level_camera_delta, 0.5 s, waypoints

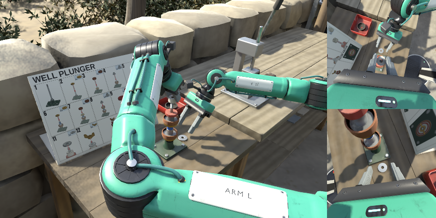R 116 596 822, -46 83 -32, -57 0 82, 56. L 53 433 760, 35 82 45, 79 0 -61, 26. Camera 654, 3 54 84, 100 -5 0

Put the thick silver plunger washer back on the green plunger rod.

R491541495500500500500 L500526500500500500488
